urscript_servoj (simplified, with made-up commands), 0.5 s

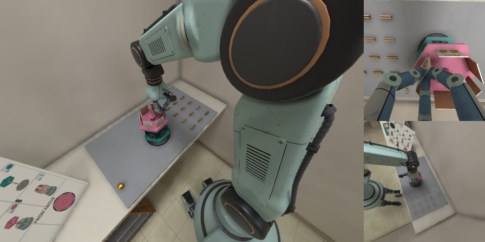R joints -12 8 101 -3 65 -68, 418 83 1074, -3 -3 -100, 15 99 -3, 0, tips 0 -7 147, 6 5 147, -7 5 147. Torso joints 259. Base. Camera 38 176 1498, 52 -27 -81, -46 -89 0
servoj([-0.2110, 0.1360, 1.7682, -0.0576, 1.1281, -1.1879])
rq_move(255)
set_thumb([0.000, -0.007, 0.147])
set_index([0.006, 0.005, 0.147])
set_middle([-0.007, 0.005, 0.147])
set_torso([0.259])
set_base([0.000, 0.000, 0.0000])

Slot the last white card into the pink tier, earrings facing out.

servoj([-0.2119, 0.1473, 1.7775, -0.0655, 1.1137, -1.1823])
set_thumb([0.000, 0.001, 0.143])
set_index([-0.003, -0.003, 0.141])
set_middle([0.000, -0.001, 0.142])
